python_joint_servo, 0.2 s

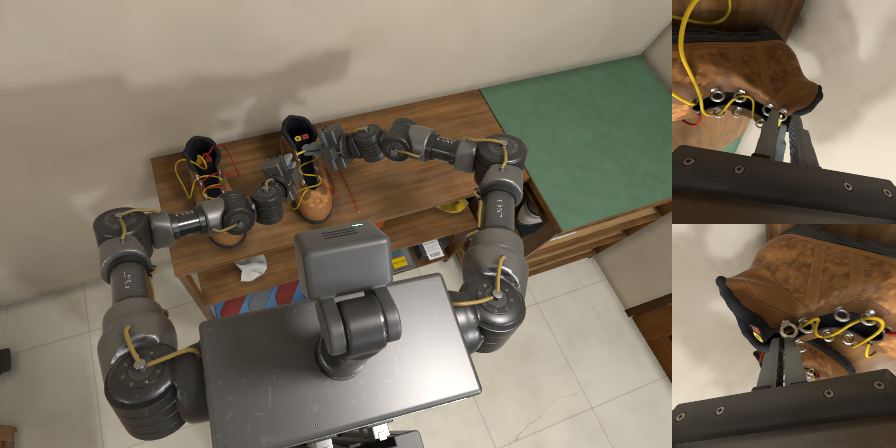R joints 76 36 -100 89 -19 -4 9, 654 -105 172, 44 66 -61, -60 -28 -75, 4. L joints 63 16 -97 97 6 -56 19, 622 -48 177, 80 -41 -44, 57 27 78, 14. Torso joints 840. Base. Camera -26 91 1196, 39 -19 -90, -24 -97 10
right.servo_j([1.331, 0.634, -1.747, 1.558, -0.333, -0.063, 0.157])
right.gripper.move(0.004)
left.servo_j([1.098, 0.283, -1.699, 1.695, 0.105, -0.986, 0.327])
left.gripper.move(0.014)
torso.move(0.840)
base.move(0.000, 0.000, 0.000)

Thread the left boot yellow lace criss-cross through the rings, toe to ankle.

right.servo_j([1.304, 0.629, -1.742, 1.534, -0.281, -0.018, 0.102])
right.gripper.move(0.000)
left.servo_j([1.093, 0.275, -1.698, 1.655, 0.105, -0.954, 0.327])
